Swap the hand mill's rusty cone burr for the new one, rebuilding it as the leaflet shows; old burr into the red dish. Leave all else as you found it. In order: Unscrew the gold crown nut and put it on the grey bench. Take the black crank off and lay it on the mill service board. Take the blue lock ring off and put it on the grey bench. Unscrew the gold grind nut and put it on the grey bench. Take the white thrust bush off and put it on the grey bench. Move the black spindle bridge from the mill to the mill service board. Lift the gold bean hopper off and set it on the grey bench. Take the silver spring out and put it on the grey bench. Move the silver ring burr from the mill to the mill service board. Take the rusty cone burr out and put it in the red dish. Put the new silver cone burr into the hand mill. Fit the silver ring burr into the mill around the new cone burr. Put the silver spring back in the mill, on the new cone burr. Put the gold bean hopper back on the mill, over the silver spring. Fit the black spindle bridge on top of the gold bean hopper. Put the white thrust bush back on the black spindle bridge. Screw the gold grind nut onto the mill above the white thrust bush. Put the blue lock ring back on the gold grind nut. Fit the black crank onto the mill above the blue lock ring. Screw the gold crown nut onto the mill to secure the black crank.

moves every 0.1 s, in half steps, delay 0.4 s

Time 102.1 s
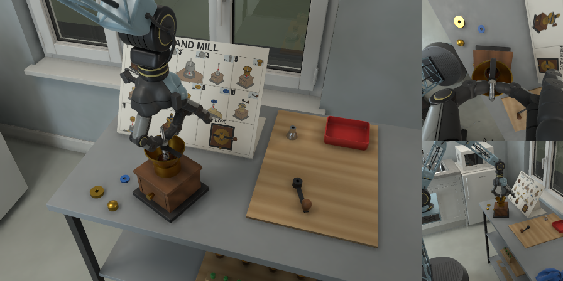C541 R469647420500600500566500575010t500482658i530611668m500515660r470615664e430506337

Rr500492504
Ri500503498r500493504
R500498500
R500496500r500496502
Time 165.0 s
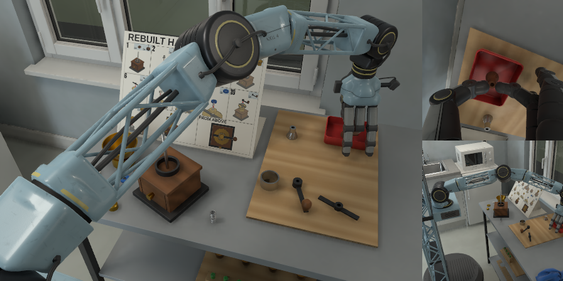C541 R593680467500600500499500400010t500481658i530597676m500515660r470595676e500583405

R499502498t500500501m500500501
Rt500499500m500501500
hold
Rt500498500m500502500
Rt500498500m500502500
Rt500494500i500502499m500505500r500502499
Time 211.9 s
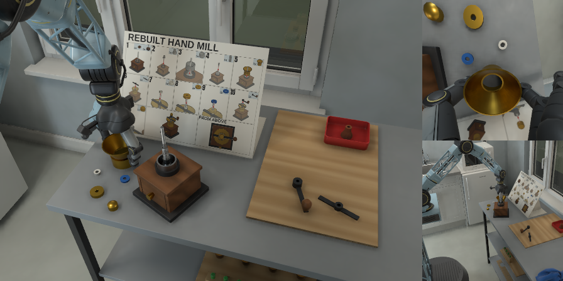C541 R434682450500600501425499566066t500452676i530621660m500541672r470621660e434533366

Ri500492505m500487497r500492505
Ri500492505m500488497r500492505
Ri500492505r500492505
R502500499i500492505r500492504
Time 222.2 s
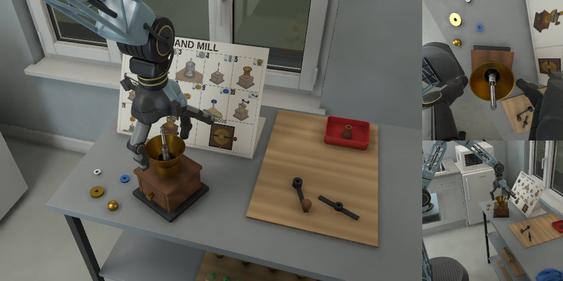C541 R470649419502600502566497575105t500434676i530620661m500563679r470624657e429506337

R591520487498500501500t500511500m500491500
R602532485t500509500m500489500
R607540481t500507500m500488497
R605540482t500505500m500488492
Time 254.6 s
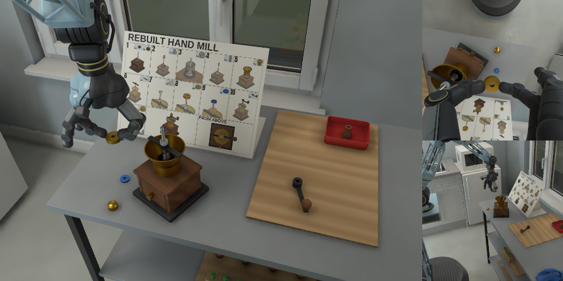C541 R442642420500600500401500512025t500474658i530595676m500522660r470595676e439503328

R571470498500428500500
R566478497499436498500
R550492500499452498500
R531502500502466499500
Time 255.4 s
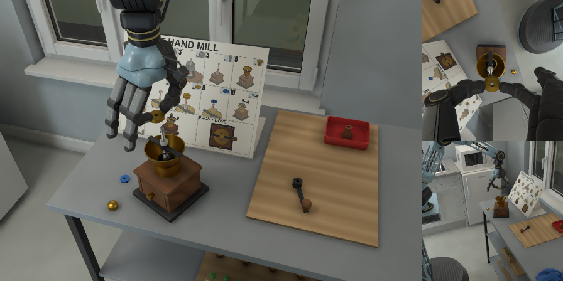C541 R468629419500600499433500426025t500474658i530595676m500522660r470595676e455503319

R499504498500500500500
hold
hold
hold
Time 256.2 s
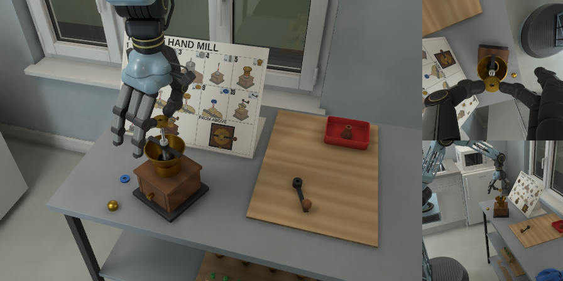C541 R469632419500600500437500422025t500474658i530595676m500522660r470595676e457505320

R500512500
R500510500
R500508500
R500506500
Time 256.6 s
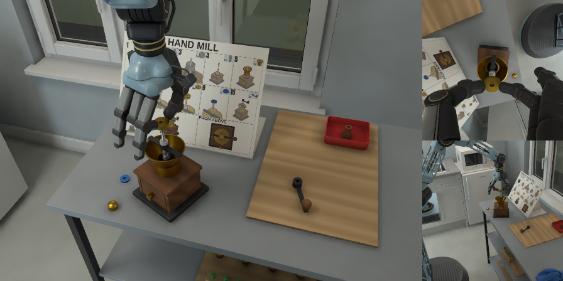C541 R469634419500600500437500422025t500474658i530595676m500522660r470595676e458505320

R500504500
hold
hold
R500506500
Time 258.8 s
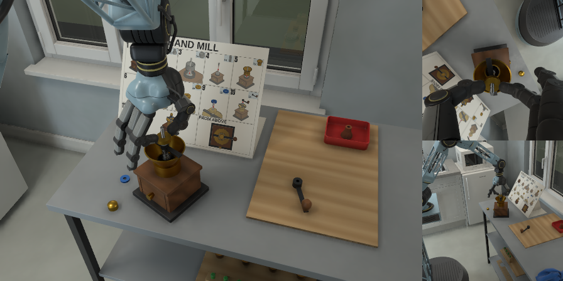C541 R469644419500600500414500448025t500474658i530595676m500522660r470595676e458508325

R500500503500598500500
R501500504500598500500
R501500504500598500500
R501500504500598500500
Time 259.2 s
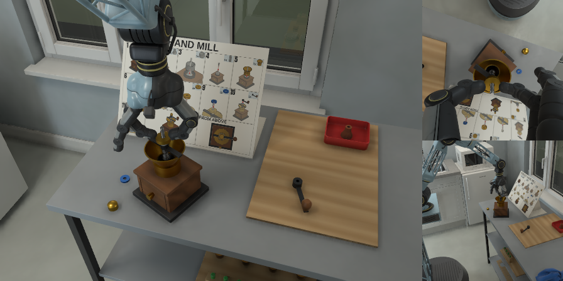C541 R469644419500600500401500516025t500474658i530595676m500522660r470595676e451506328

R501500504500598500500
R501500504500598500500
R503500503500598500500
R501500502500598500500
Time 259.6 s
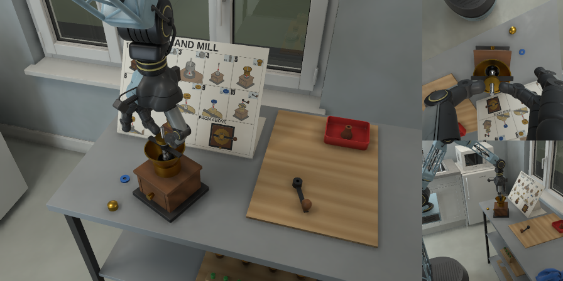C541 R469644419500600500434500575025t500474658i530595676m500522660r470595676e444505330

R501500502502598499500
R501500502502598499500
R501500502500598500500
R501500502501598502500
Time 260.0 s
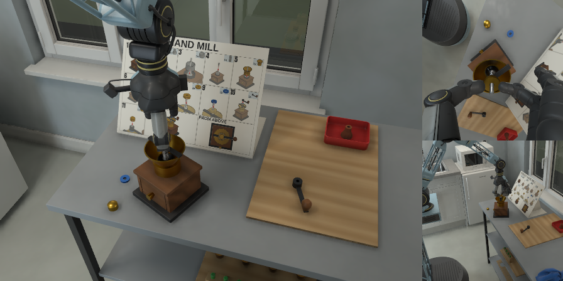C541 R469644420500600500496500600025t500473658i530595676m500522660r470595676e438505332

R501500502500598500500
R501500502500600500500
R500502500500600500500e460506515
R500502500502602499500
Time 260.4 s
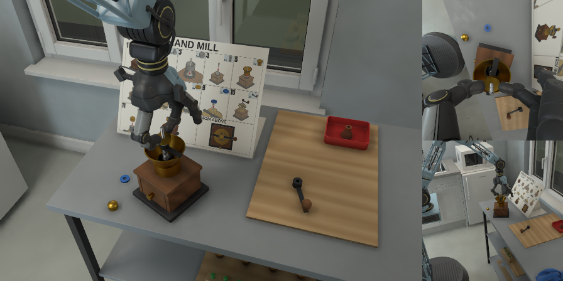C541 R469644420500600500560500580025t500473658i530595676m500522660r470595676e432505335

R500502500500602500500
R500502500500602500500
R500502500500602500500
R498502501500604500500
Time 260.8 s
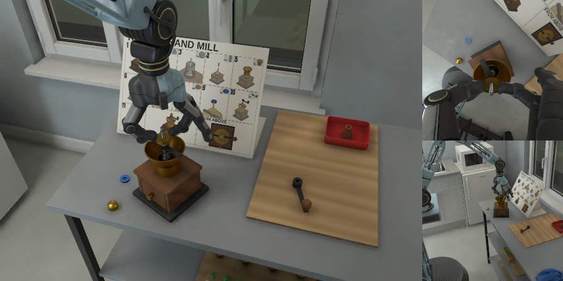C541 R470644420500600500597500523025t500473658i530595676m500522660r470595676e426506337

R498502501498604501500
R498502501498602501500
R498502501500602500500
R498502501500602500500
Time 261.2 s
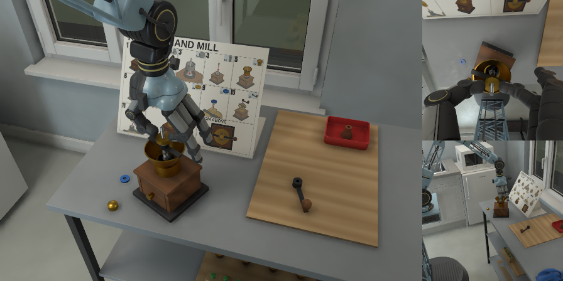C541 R470644419500600501588500453025t500474658i530595676m500522660r470595676e419507340

R498502501500604500500
R498502501500588500500t500504498m500493497
Rt500501500m500498500
R498502501500494500500t500499500m500501500
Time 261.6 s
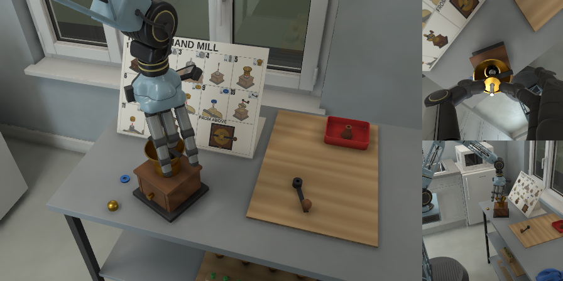C541 R470644419500600500535500406025t500474658i530595676m500522660r470595676e411509343

R501502502498444501500
R501502502499414498500t500498500m500501500
R503500500500400500500t500498500m500501500
R500500500500398500500t500497500m500501500
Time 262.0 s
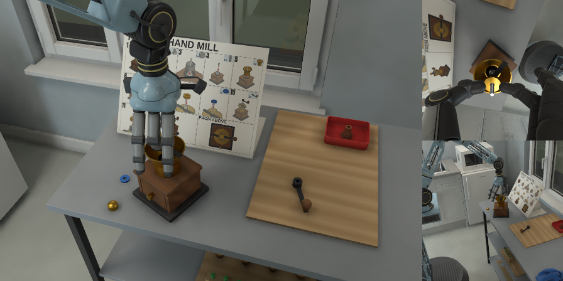C541 R470644419500600501488501401025t500474658i530595676m500523661r470595676e405512346

R501500502500398500500t500498500m500501500
R501500502500400500500t500499500i500514493r500514493
R500498500500400500500i500517491r500517491
R500500500500400500500i500517490r500517490
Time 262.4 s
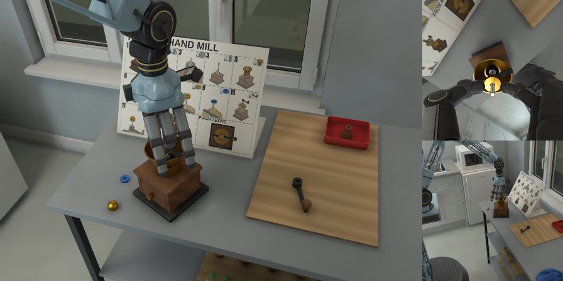C541 R469644419500600500545500411029t500473658i530595676m500525661r470595676e410510344

R498500501500400500500i500516489r500516489
R498500501500400500500t500501500i500513490r500513490
R500498500501400502500i500509492r500509492
R500500500500400500500i500505496r500504496
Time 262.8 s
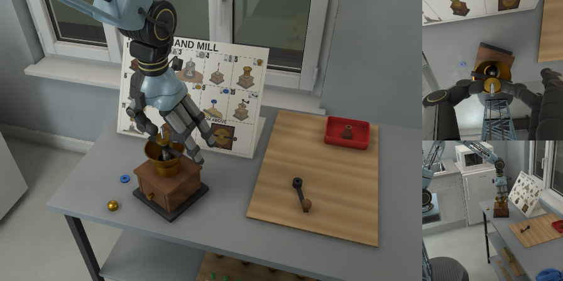C541 R470644420501600500592499461031t500471658i530608669m500526661r470608669e418508341

R500500500500400500500r500503497
R498500501500400500500r500503497
R500500500500400500500
R500498500500400500500r500503497
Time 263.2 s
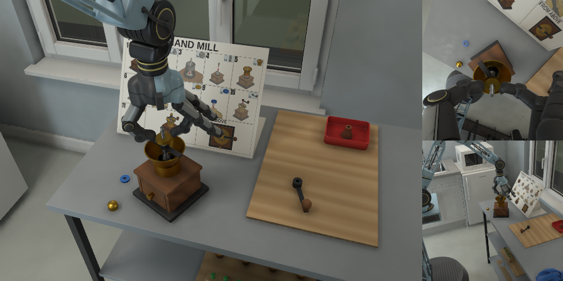C541 R470644420500600500595500530031t500472658i530622659m500526661r470620661e425506338

R500498500500400500500r500506494
R500500500500400500500
R500500500500402500500t500501499
R499500498500400500500
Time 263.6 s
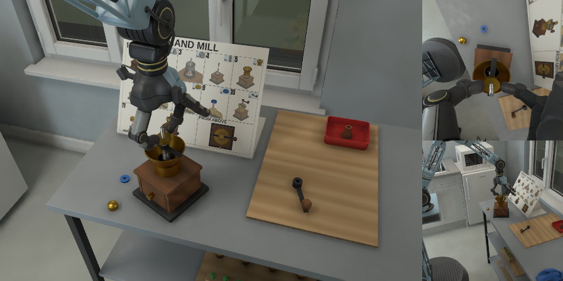C541 R469644420500600500553500585031t500472658i530625657m500526661r470618663e431506335

R500500500500400500500
R500500500500400500500
R500500500500400500500
R499500498500400500500
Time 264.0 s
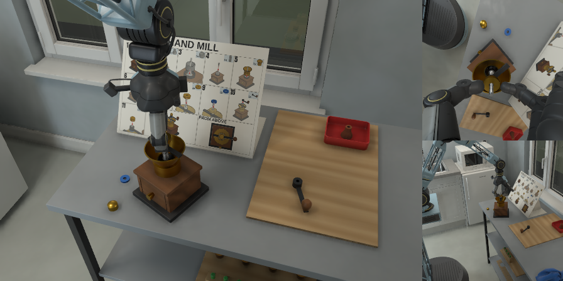C541 R469644420500600500486500599031t500471658i530625657m500526661r470619662e438505333

R500500497499400498500
R500500500499400498500
R500500500500400500500
R502500499500400500500
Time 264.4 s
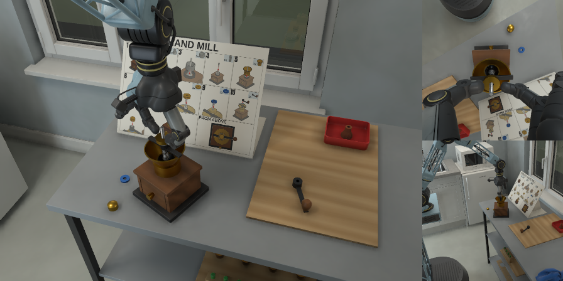C541 R469644420500600500425500566031t500472658i530625657m500526661r470619662e444506330

R502500496500402500500t500501500m500498499
R499500498500400500500t500504500m500495499
R500500500500402500500t500505500e530506493
R501500502500428500500t500499500m500495500
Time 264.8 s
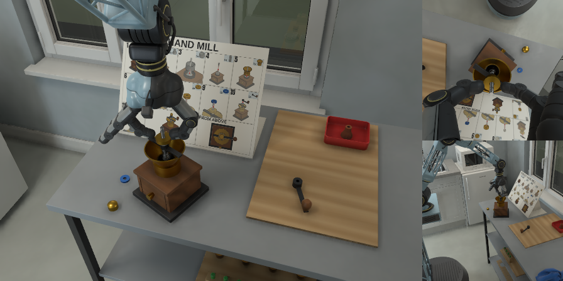C541 R469644420500600500400500502031t500472658i530625657m500526661r470619662e450506328

R500500500500466500500t500501499m500497499r500505495
Rt500502498i500497503m500494497r500503498
Ri500494505m500496498r500499500
Rt500504499i500493506m500494498r500498501
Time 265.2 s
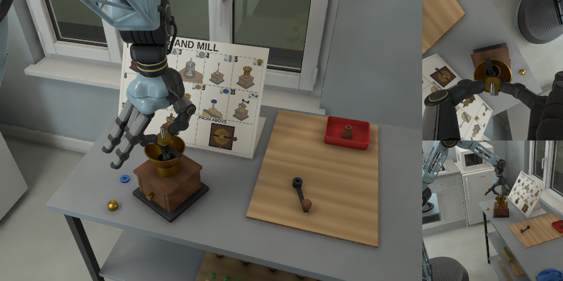C541 R469644419500600500421500438026t500474658i530625657m500523660r470619662e457508325

R500500500500512500500i500493505m500493497r500495504
R500500500500548500500t500505499i500492506m500492497r500492506
R500500500500582500500t500505498i500492506m500491496
R498500501500600500500t500506498i500492505m500490496r500493505
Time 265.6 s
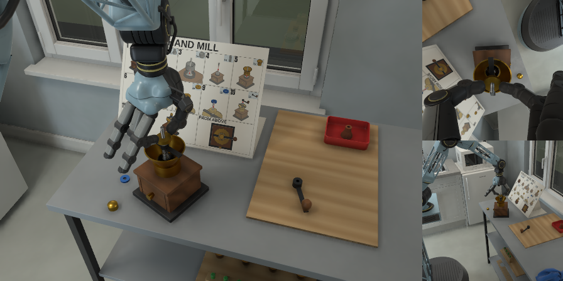C541 R469644419500600500426500432026t500474658i530621661m500523660r470618662e459508325

R498500501500602500500t500506497i500492505m500489495r500493504
R498500501500602500500i500493504r500493504
R498500501501602502500i500492504r500494504
R500500503501602502500i500493504r500493504
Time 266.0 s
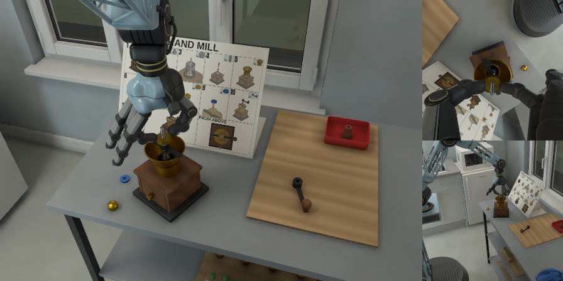C541 R469644419500600500407500464025t500474658i530612667m500523660r470611668e455507326

R500500503500602500500t500507497i500493503
R500500503500602500500i500494503r500498501
R500500503500602500500r500498501
R500502503501602502500
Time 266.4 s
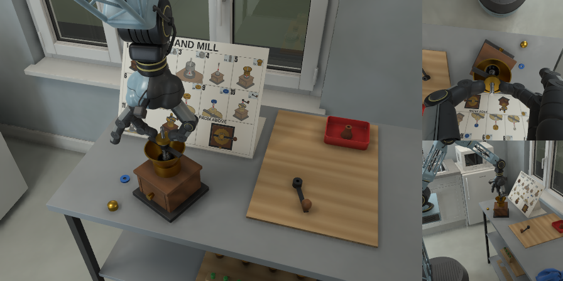C541 R469644419500600500406500535025t500474658i530602673m500522660r470604672e448506329

R500502503501602502500
R500500503500600500500
R500500503500600500500
R500502503500602500500
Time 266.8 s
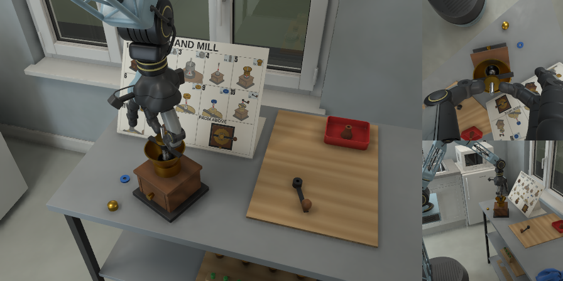C541 R469644420500600500452500588025t500474658i530596676m500522660r470599675e442505331

R498502501500602500500
R498502501500602500500
R498502501500602500500
R500502503502602499500
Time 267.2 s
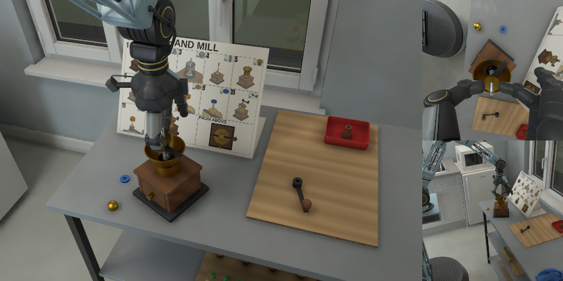C541 R470644420500600500521500598025t500473658i530595676m500521660r470598675e436505334

R500502503500600500500
R498502501500600500500
R498502501500602500500
R498502501500602500500
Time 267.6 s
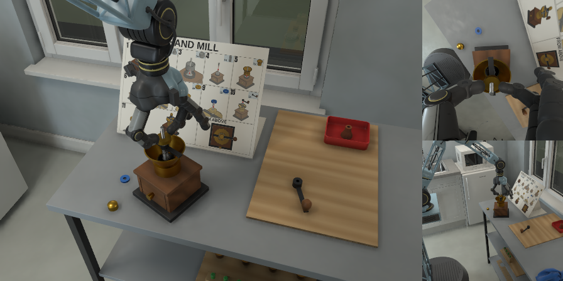C541 R470644420500600500580500560025t500473658i530595676m500522660r470598675e430506336

R498502501500602500500
R500502500500602500500
R500502500500602500500
R498502501498600501500
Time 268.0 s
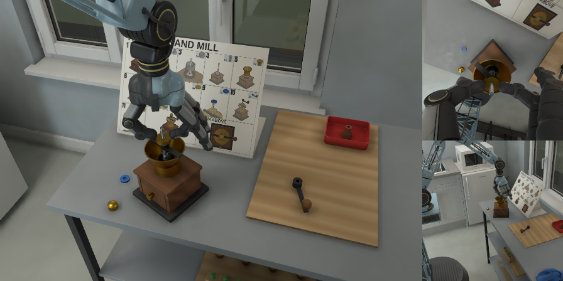C541 R470644419500600500600500494025t500474658i530595676m500522660r470598675e423506338

R498502501498600501500
R498502501500602500500e454518523
R498502501500602500500
R498502501500600500500t500506497m500490496r500499500
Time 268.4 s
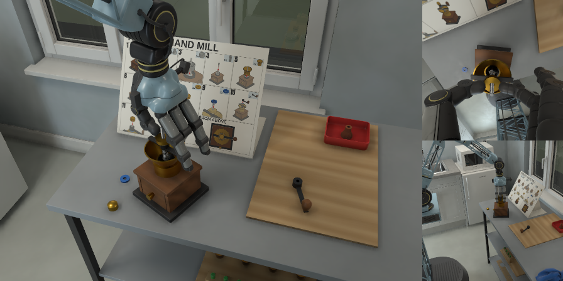C541 R470644419500600501571500430025t500474658i530595676m500522660r470598675e416508341

R498502501500568500500t500503499m500495499
R500502500499522498500t500499500m500499500r500501500
R501502502499466498500m500501500r500501500
R501502502500426500500t500498500
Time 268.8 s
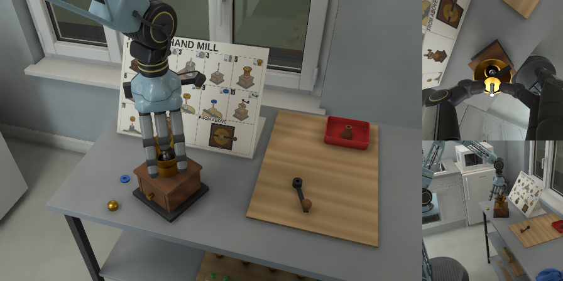C541 R470644419500600500509500400025t500474658i530595676m500523660r470598675e408511345

R503500500500404500500t500498500m500501500
R503500500500398500500t500497500m500501500
R501500502500398500500
R500500500500400500500t500499500i500511494r500510494
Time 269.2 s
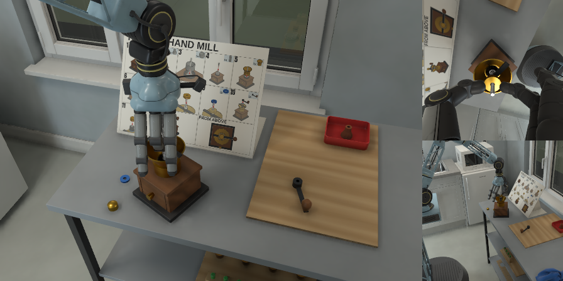C541 R469644419501600500503500400027t500474658i530595676m500524661r470599675e405512346

R500500500500400500500i500519490r500518489
R498500501500400500500i500520488r500519487
R500500503500400500500i500515489r500515488
R500500500500400500500i500510491r500509493
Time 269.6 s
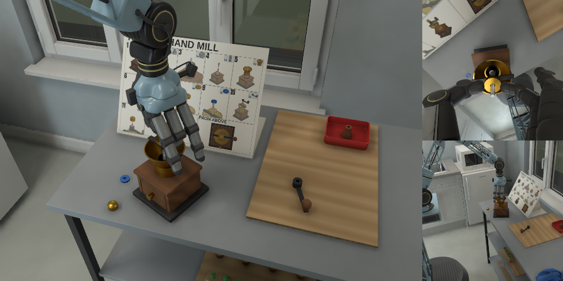C541 R470644420500600500567500426030t500472658i530595676m500525661r470599675e413509343

R500498500500400500500i500512490r500510491
R500498500500400500500r500508493
R500500500500400500500r500503497
R500502500498400501500i500503497r500501499
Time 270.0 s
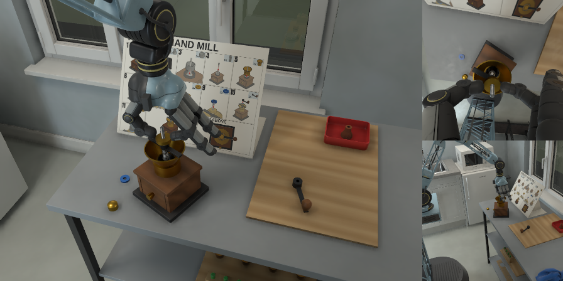C541 R470645420501600500599499486031t500471658i530614666m500525661r470616664e420507340

R499500498498400501500t500501500
R498498501500400500500
R499500498500400500500m500500499
R500500500500400500500
